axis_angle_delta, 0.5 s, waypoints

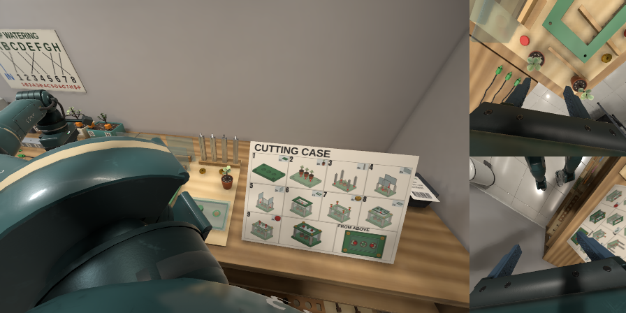R 329 -126 383, 0 0 -100, 0 100 0, 110. L -65 781 143, -1 0 -100, -34 -94 0, 66. Base. Head 53 38. Camera 82 68 540, 47 62 -62, 80 -61 0

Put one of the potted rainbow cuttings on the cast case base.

right position: 0.0 0.0 0.0
left position: 3.1 2.0 -0.5; rotation: 0.62 0.47 -0.63 0.2
base: 0.0 0.0 0.0
head: -0.6 -0.2
